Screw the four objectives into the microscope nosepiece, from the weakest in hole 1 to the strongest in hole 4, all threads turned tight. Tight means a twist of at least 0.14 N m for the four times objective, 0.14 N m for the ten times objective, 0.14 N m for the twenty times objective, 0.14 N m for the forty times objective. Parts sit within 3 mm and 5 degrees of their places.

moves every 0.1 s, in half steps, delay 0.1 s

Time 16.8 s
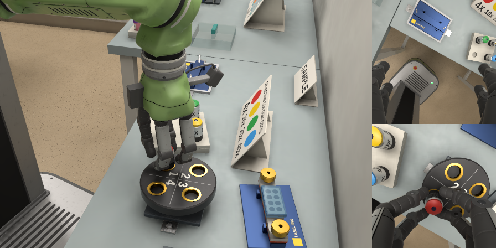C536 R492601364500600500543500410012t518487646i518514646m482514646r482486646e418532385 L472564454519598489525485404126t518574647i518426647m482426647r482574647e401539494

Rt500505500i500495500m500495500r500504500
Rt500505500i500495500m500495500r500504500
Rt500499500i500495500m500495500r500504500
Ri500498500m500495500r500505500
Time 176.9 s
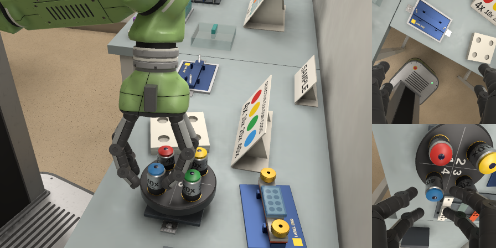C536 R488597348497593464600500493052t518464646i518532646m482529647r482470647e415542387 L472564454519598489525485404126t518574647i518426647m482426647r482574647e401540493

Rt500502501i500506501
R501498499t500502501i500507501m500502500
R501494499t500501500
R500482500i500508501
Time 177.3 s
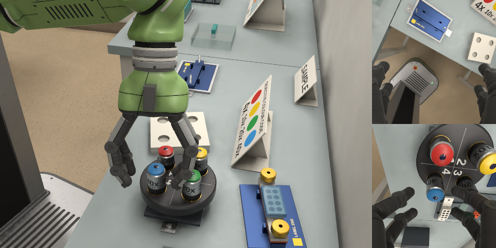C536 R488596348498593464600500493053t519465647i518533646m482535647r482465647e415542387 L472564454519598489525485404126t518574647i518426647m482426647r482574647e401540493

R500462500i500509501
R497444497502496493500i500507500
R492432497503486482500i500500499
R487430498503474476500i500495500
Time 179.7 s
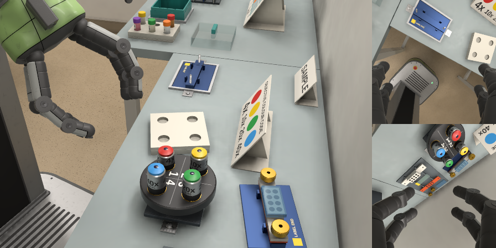C536 R476565342557579476571468563056t519464647i518536647m482535647r482465647e382552391 L472564454519598489525485404126t518574647i518426647m482426647r482574647e401540493

hold
hold
hold
hold
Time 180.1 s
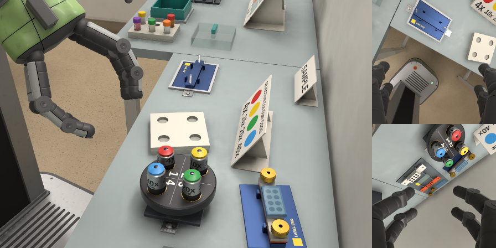C536 R476565342557579476571468563056t519464647i518536647m482535647r482465647e382552391 L472564454519598489525485404126t518574647i518426647m482426647r482574647e401540493

done
